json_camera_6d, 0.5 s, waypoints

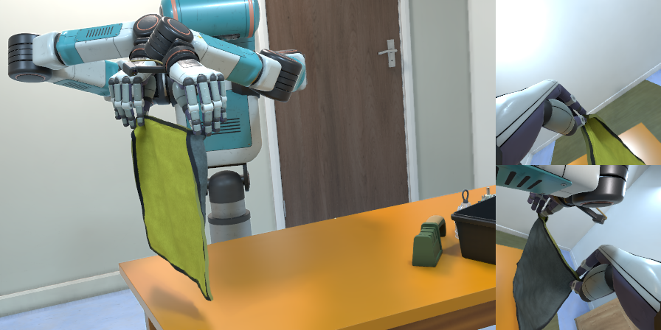R -212 -86 1384, 2 100 -5, -29 -4 -96, 0, tips 16 42 122, 22 54 121, 3 49 124, -12 48 119, -28 50 106. L -80 -60 1182, 23 96 -13, -34 20 92, 0, tips 15 -43 122, 22 -53 121, 4 -49 123, -12 -48 120, -28 -50 106. Camera 507, -10 -98 -20
{"right": {"position": [-0.212, -0.086, 1.384], "rotation": [0.956, -0.030, -0.290, -0.291, -0.041, -0.956], "gripper": 0.000, "thumb": [0.016, 0.042, 0.122], "index": [0.022, 0.054, 0.121], "middle": [0.003, 0.049, 0.124], "ring": [-0.012, 0.048, 0.119], "little": [-0.028, 0.050, 0.106]}, "left": {"position": [-0.080, -0.060, 1.182], "rotation": [-0.912, 0.168, -0.373, -0.339, 0.202, 0.919], "gripper": 0.000, "thumb": [0.015, -0.043, 0.122], "index": [0.022, -0.053, 0.121], "middle": [0.004, -0.049, 0.123], "ring": [-0.012, -0.048, 0.120], "little": [-0.028, -0.050, 0.106]}}

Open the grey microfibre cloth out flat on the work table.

{"right": {"position": [-0.204, -0.074, 1.392], "rotation": [0.954, -0.028, -0.299, -0.299, -0.040, -0.953], "gripper": 0.000, "thumb": [0.022, 0.081, 0.096], "index": [0.019, 0.032, 0.110], "middle": [0.006, 0.035, 0.116], "ring": [-0.012, 0.048, 0.119], "little": [-0.028, 0.051, 0.106]}, "left": {"position": [-0.069, -0.048, 1.189], "rotation": [-0.902, 0.173, -0.396, -0.362, 0.198, 0.911], "gripper": 0.000, "thumb": [0.022, -0.082, 0.095], "index": [0.019, -0.032, 0.110], "middle": [0.005, -0.036, 0.116], "ring": [-0.012, -0.048, 0.120], "little": [-0.028, -0.050, 0.106]}}
